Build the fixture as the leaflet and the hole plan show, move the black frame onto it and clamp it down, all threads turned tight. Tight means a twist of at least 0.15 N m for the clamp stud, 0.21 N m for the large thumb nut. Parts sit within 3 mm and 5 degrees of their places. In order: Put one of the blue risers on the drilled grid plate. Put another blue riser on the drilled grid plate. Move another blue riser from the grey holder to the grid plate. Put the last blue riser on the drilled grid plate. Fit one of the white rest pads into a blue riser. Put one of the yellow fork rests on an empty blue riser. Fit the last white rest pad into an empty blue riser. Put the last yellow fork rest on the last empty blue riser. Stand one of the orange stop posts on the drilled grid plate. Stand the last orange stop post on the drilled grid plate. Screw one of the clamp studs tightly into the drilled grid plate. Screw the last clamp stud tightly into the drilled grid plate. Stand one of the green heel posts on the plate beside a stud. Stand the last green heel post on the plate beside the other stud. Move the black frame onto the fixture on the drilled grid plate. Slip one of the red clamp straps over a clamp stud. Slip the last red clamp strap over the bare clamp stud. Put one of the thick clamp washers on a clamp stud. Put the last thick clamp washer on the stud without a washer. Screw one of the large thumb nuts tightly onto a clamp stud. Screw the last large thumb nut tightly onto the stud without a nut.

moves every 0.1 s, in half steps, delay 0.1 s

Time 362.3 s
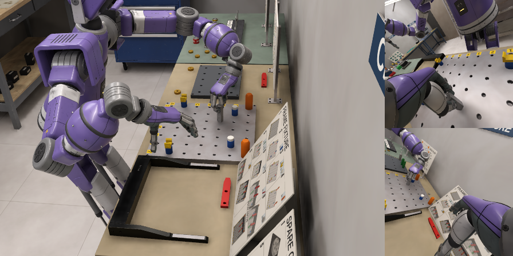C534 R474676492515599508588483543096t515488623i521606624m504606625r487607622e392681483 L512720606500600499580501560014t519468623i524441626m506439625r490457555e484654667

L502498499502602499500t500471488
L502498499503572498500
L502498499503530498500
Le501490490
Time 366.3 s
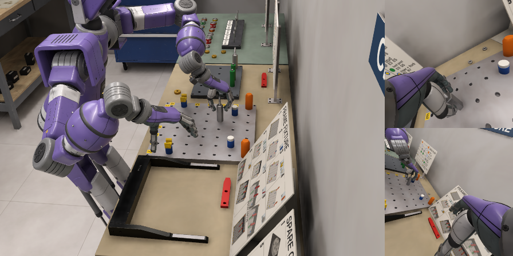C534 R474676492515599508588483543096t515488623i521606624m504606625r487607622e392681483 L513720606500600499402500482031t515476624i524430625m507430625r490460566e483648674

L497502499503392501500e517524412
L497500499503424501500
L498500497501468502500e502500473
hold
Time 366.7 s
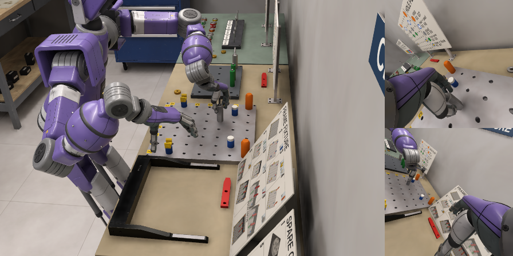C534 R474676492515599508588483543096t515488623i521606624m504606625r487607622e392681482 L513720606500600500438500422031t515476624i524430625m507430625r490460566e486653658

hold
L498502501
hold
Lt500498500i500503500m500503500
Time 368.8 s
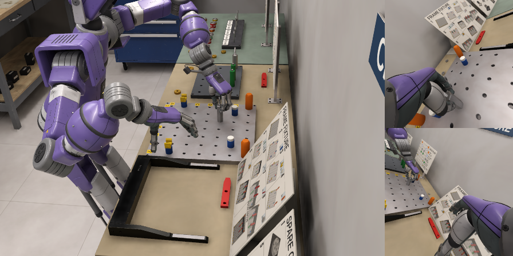C534 R474676492515599508588483543096t515488623i521606624m504606625r487607622e392681483 L513721606500600500431500573015t514468624i525438625m507438625r490460560e476637687

L497500499501536502500
L498500501501534502500e506464475
L500500500500536500500r500499499e504492488
L500500500500538500500
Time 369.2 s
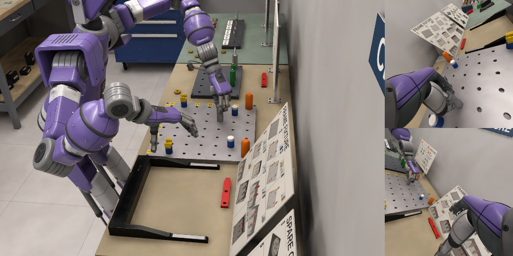C534 R474676492515599508588483543096t515488623i521606624m504606625r487607622e392681483 L513721606500600500454500589015t514468624i525438625m507438625r490459557e477630684

L500498500501542502500e495566526
L500498500501542502500t504475490i496515494m499513494r500499499
L498498501500542500500t505472488i496517493m499515493e497564511
L498498501500552500500r500499499e500568500
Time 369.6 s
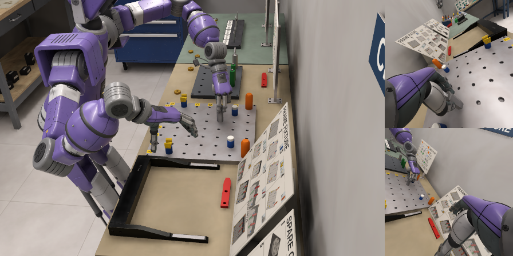C534 R474676492516598508588483543096t515488623i521606624m504606625r487607622e392681483 L513721606500600500482500598015t515468624i525438625m507439625r490458557e476640687

L498498501500576500500
L498500501500598500500
L498500501500608500500
L498498501500610500500
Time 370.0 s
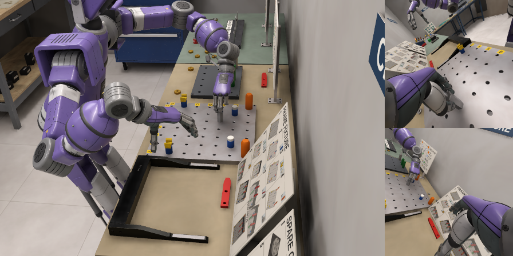C534 R474676492516598508588483543096t515488623i521606624m504606625r487607622e392681483 L513721606500600500535500594015t515468624i525438625m507438625r490457556e479653682

L498498501503610501500
L499498503503610501500e527492387
L499498503502606499500
L499498503502596499500t506475490i496515494m499513494e511488414
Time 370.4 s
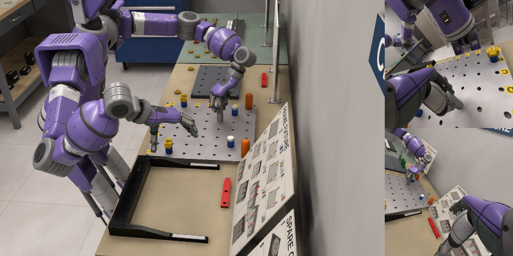C534 R474676492515599508588483543096t515488623i521606624m504606625r487607622e392681483 L513721606499600499592501539015t514468624i525439625m507439625r490457556e486656659

L501498502502554499500t506474489m499514493
Lt505480493i497513495m499511495
Lt504477491i497515494m499512494
Lt504474490i497517494m499513494
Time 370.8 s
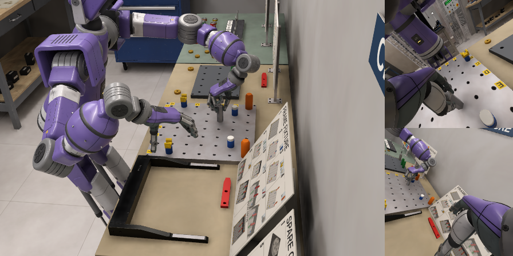C534 R474676492515598508588483543096t515488623i521606624m504606625r487607622e392681482 L513721606500600499600500494015t516468624i524438625m506439625r490457556e487654648

Lt503482494i498511496m500509496
Lt501496499i500503499m501502499
L498496501t501501500i500499500m501499500
Lt500502500i500499500m500498500
L501498502502498499500t500501500i500498500m500498500
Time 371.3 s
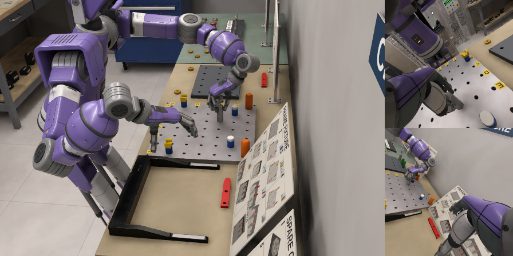C534 R474676492516598508588483543096t515488623i521606624m504606625r487607622e392681482 L513720606500600500600500494019t515471624i524437625m506438625r490457556e487654648

L500500500500494500500t501502500i500497500m500498500
L500500500500480500500t501506500i500494500m500494500r500501502
L498502501500442500500t500505500i500496500m500493500r500501505
L498502501500406500500i500497500m500495500r500501506e491502585
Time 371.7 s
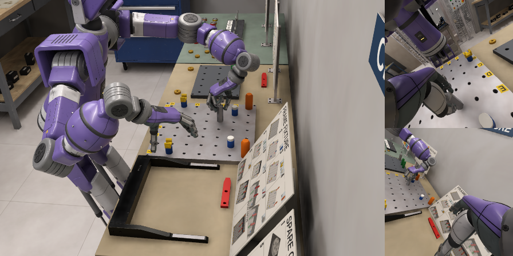C534 R474676492515598508588483543096t515488623i521606624m504606625r487607622e392681483 L513720606500600500600500507027t516474624i524432625m506433625r490458557e487654649

L499500503500394500500r500501505
L501498502497390499500r500501505e475492609
L500500500497388499500r500501504
L500498500497392499500r500501503
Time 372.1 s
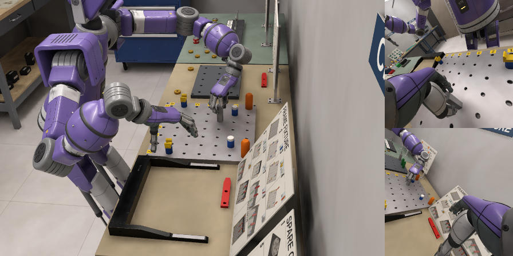C534 R474676492516598508588483543096t515488623i521606624m504606625r487607622e392681483 L513721606501600501565499576032t515476624i524430625m506430625r490459564e483654670

L498500501498394501500e467472584
L500498500497400499500e474448558
L499498498497416499500
L498494497497436499500
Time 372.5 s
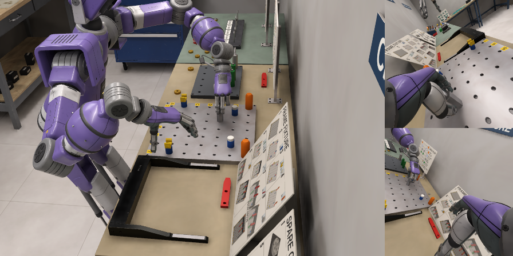C534 R474676492516598508588483543096t515488623i521606624m504606625r487607622e392681483 L513721606500600501495499600032t515476624i524430625m506430625r490460566e477647686

L497502499498446501500
L497498499500448500500e496476505
L497500499500444500500e492512514
L500500500499442498500
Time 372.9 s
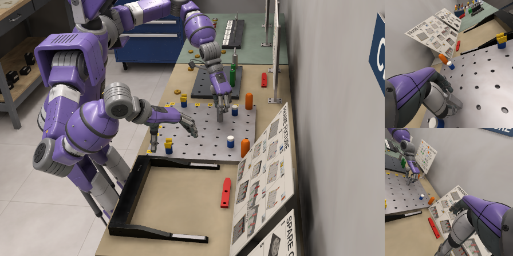C534 R474676492515598508588483543096t515488623i521606624m504606625r487607622e392681483 L512721606499600501455499589032t515476624i524430625m506430625r490460566e475639688

L502500499499438498500
L502498499500430500500
L502500499500410500500
L502500499499396498500e526534451
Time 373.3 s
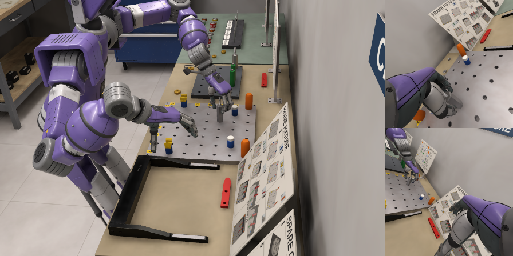C534 R474676492516598508588483543096t515488623i521606624m504606625r487607622e392681483 L512721606499600500417499556032t515476624i524430625m506430625r490460566e475646690

L501498497501392497500
L501498497502390499500e538526413
L502502499502390499500
L500502500503390501500e526530404
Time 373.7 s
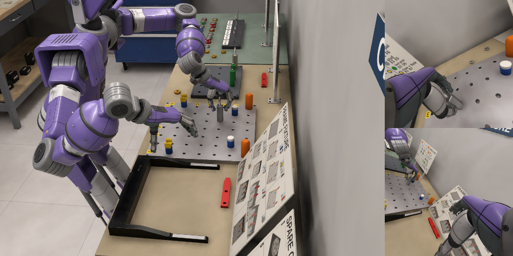C534 R474676492515599508588483543096t515488623i521606624m504606625r487607622e392681482 L513720606500600499402500479032t515476624i524430625m506430625r490460566e481653677

L497502499501390502500e522504402
L496500498503410501500e518480419
L499498498503456501500
L500500500503488501500
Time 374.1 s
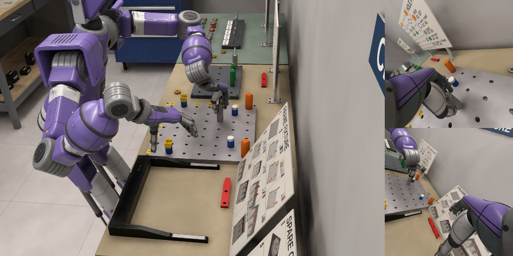C534 R474676492515599508588483543096t515488623i521606624m504606625r487607622e392681483 L513720606501600499439500421032t515476624i524430625m506430625r490460566e486655659

hold
hold
hold
Lt500499500i500502500m500502500e502490499
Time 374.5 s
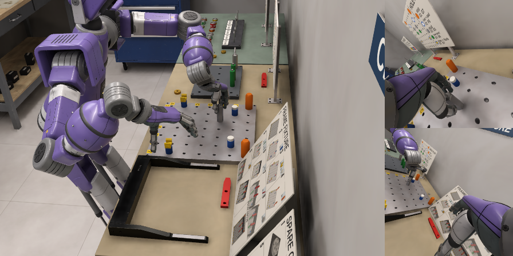C534 R474676492516598508588483543096t515488623i521606624m504606625r487607622e392681483 L513720606500600500441500420032t515476624i524430625m506430625r490460566e486654657

Lt500496500i500505500m500505500
Li500505500e501484497
L500498500500502500500t500496500i500505500m500505500
L500498500500506500500t500497500i500505500m500505500
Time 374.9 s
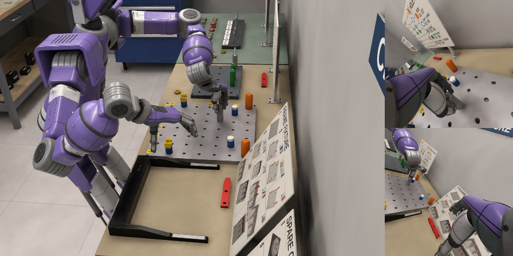C534 R474676492516598508588483543096t515488623i521606624m504606625r487607622e392681483 L513720606501600500440501420024t515473624i524435625m506434625r490460566e487652656

L500502500498518501500t500497500i500505500m500505500e502488511
L500500500498554501500t500497500i500501500m500501500
L500500500500588500500t499500500i499502499m500501499
L498500501500606500500t501489497i498507498m500506498r500500499
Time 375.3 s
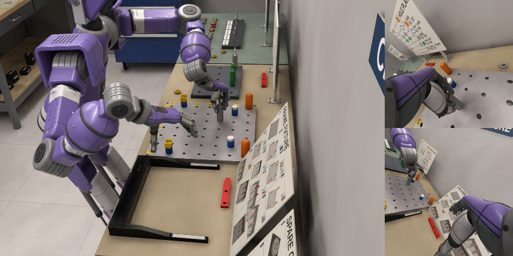C534 R474676492515598508588483543096t515488623i521606624m504606625r487607622e392681482 L513720606500600500420500440020t515471624i524437626m506437626r490460566e486649660

L498500501500608500500t502477492i498514495m500512495r500500497
L498500501498608501500t503469487i497518493m499516493e467478591
L498500501498608501500r500500497
L498498501498610501500i497518493r500500497e465472569
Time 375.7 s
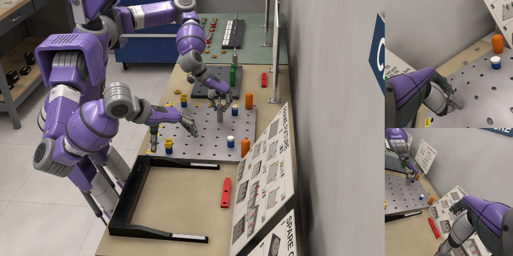C534 R474676492516598508588483543096t515488623i521606624m504606625r487607622e392681483 L513721606500600500401500516016t515469624i524438625m506439625r490460563e481645678

L497500502498604501500
L498498501498578501500i497519493r500500497
L498498501498552501500r500499497e498462497
L498498501500540500500
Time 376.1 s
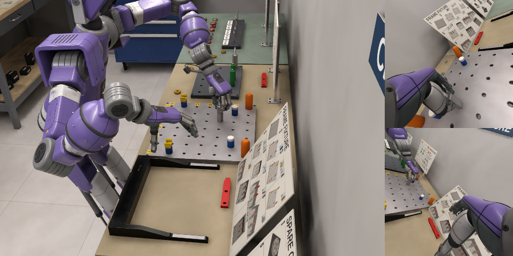C534 R474676492515599508588483543096t515488623i521606624m504606625r487607622e392681483 L513721606500600500433500574014t514468623i525438626m505440625r490460560e476638688

L498498501501538502500
L498498501501536502500i497520493r500499498e505466478
L501498502501536502500e503498493
L501498502501538502500
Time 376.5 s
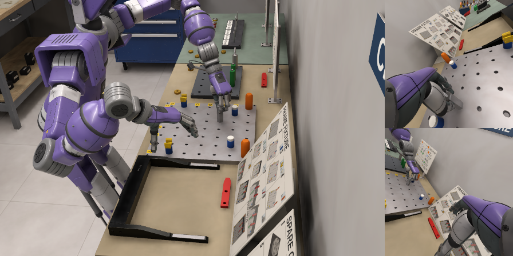C534 R474676492516598508588483543096t515488623i521606624m504606625r487607622e392681483 L513721606501600500457500590014t514467623i525437626m505440625r490458557e477630684

L500498500501540502500t506472488r500499499e496562524
L500498500500544500500
L499498503500544500500e497564511
L499498503501554502500e502566496
